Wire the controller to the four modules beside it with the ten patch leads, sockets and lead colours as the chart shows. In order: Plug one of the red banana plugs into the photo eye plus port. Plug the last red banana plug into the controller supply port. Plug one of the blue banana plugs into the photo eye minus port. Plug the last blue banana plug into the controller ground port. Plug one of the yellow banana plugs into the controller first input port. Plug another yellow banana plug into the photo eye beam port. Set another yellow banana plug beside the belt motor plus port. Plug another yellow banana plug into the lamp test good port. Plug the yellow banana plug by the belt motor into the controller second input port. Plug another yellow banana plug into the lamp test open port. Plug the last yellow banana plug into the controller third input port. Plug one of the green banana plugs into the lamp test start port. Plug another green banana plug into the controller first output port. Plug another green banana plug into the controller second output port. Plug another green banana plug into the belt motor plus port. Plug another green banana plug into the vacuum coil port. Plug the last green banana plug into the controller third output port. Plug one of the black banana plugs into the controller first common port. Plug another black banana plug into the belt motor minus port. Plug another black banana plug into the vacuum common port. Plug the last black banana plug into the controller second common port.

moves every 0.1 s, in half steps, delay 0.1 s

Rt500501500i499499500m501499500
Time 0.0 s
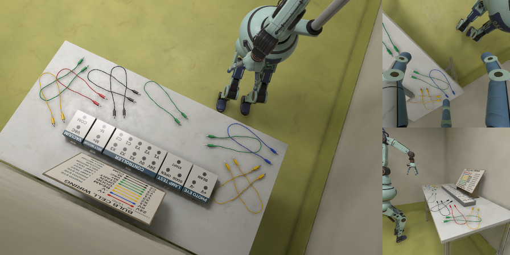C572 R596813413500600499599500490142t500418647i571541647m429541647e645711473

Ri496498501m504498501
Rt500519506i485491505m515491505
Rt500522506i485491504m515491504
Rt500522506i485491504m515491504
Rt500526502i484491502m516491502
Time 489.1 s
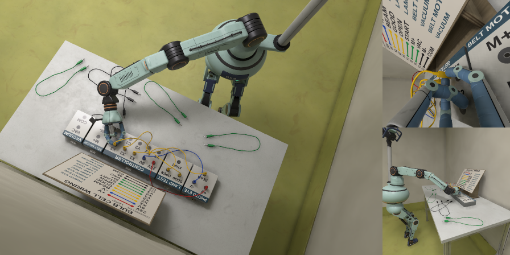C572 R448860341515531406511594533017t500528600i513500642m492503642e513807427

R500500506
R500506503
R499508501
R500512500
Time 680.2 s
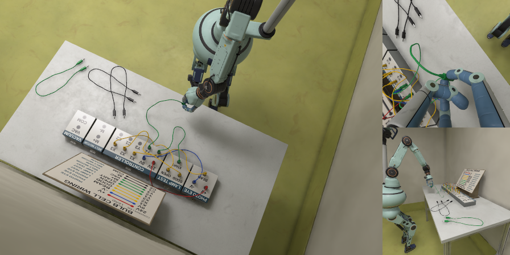C572 R527850388455589502589545491018t500528599i510504642m488502643e571723434

R501486501505494535500
R501486504503494537500
R501484504505496538500
R501484504506496537500
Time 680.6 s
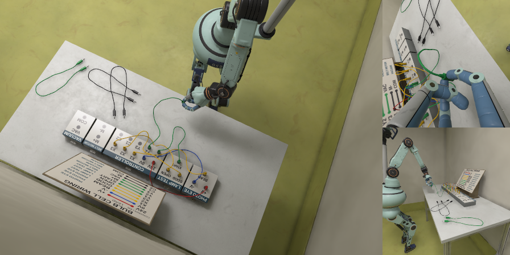C572 R527846389433574502574568496018t500528599i510504642m488502643e575725430

R501484504506494537500
R500486506505496532500
R500490503502498521500
hold
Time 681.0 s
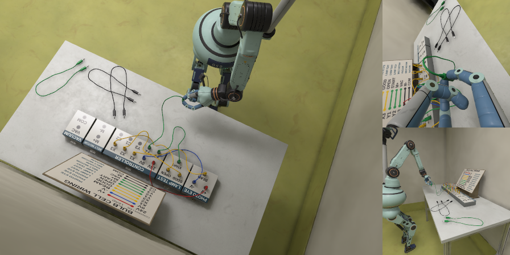C572 R527842390416553502553584501018t500528599i510504642m488502643e580729423

hold
hold
hold
hold
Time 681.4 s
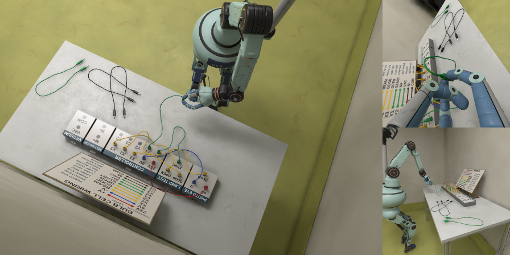C572 R527841390414550502550586501018t500528599i510504642m488502643e580730422

B500498500
B501495500
B501491500
B502486500
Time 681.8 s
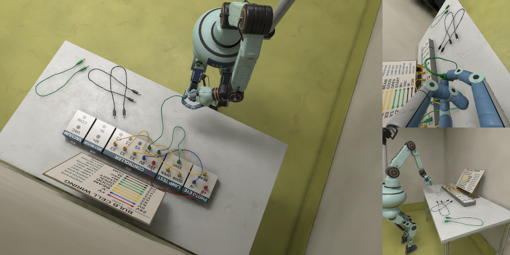C572 R526841390414550502550586501018t500528599i510504642m488502643e579730422

B502481500
B502478500
B503474500
B503471500
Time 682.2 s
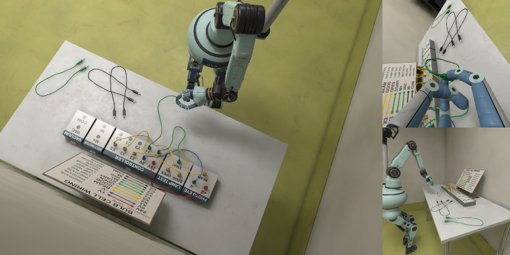C572 R518841390414550502550586501018t500528599i510504642m488502643e572730422

B503469500
B504467500
B504465500
B504463499
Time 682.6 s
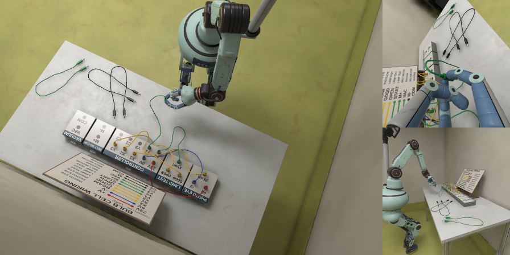C572 R505841390414550502550586501018t500528599i510504642m488502643e558730422

B504463499
B504463500
B504464500
B504465500
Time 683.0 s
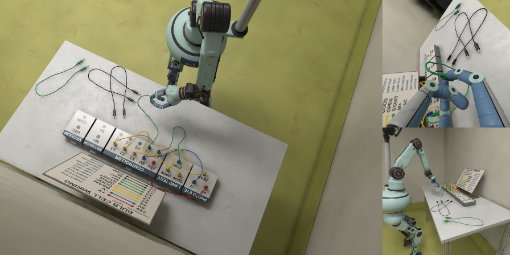C572 R488841390414550502550586501018t500528599i510504642m488502643e541730422

B503466500
B503468500
B503471500
B503475500
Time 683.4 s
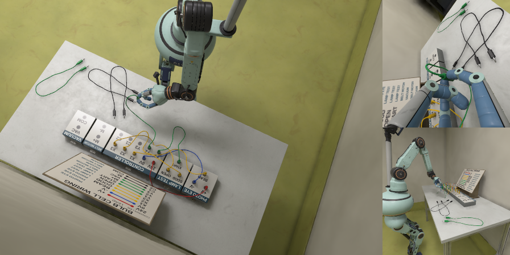C572 R473841390414550502551586501018t500528599i510504642m488502643e526730422

B503478500
B502481500
B501485500
B501490500
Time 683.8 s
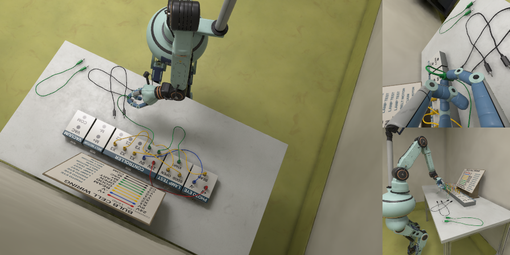C572 R462841390414551502551586501018t500528599i510504642m488502643e515730422

B501494500
hold
hold
hold
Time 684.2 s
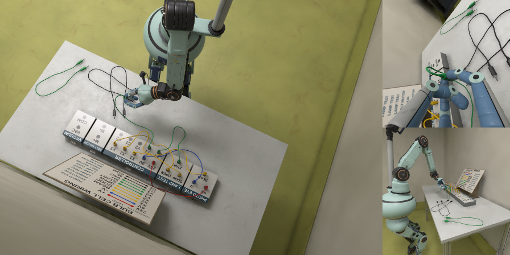C572 R459841390414550502551586501018t500528599i510504642m488502643e513730422

hold
hold
R490506476501488501500
R480510452500476503500
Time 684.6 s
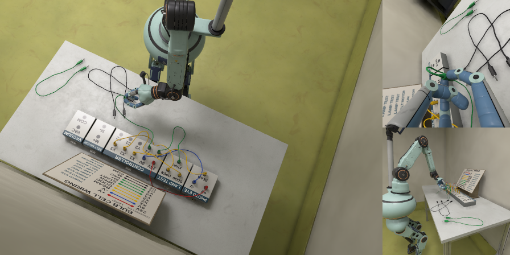C572 R460841390414550502550586501018t500528599i510504642m488502643e513730422

R474512441501470504500
R475514439501466504500
R475514439501464504500
R474512441501464504500
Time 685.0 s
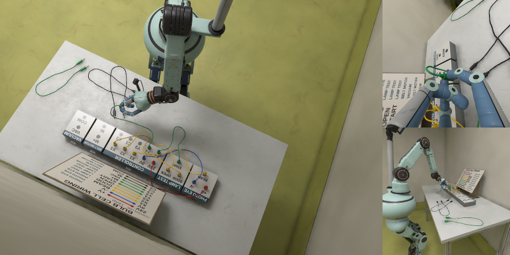C572 R454844377414548485547588513018t500528599i510504642m488502642e510733418

R470516437501464504500
R468516435501466504500
R465520441501470501500
R461522451500478503500
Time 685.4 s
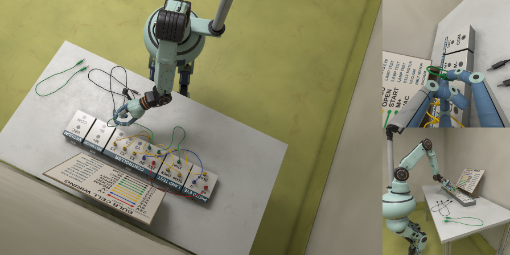C572 R448847363418546464539589525018t500528599i510504642m488502642e505737414

R461524465
R469522478499498501500
R483512489
R494504497
